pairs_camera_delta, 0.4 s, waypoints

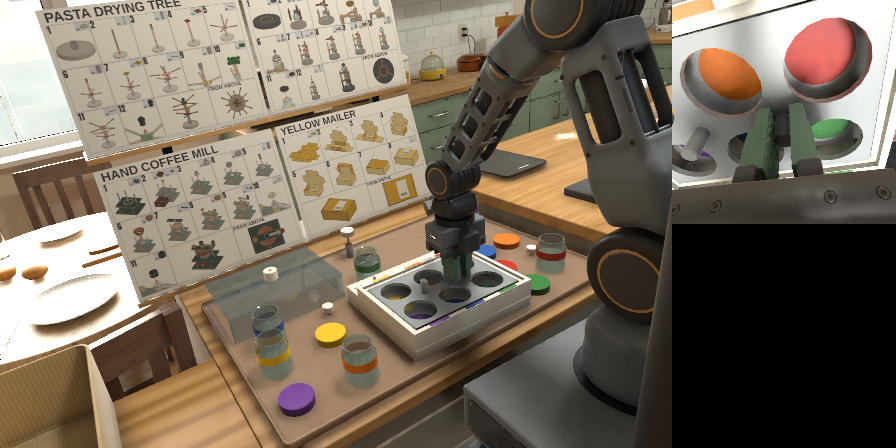R 227 86 901, 14 90 40, 89 -29 35, 13. Base. Camera 552, -13 -90 -41

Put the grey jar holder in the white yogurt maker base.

position x=+1 y=+5 z=+2 rotation rx=+0.0 ry=+0.0 rz=+0.1 grip=+15 | base forward=+0 left=+0 turn_left=+0.0
